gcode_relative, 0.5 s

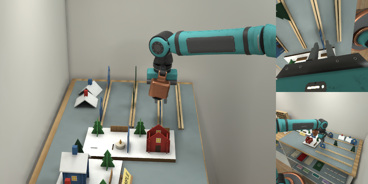R 475 -389 108, 0 0 -100, -97 26 0, 24. Base. Camera 916 1109 893, -21 -88 -44, -98 22 2

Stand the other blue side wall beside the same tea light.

G91 G1 X0.1 Y-0.1 Z-25.5
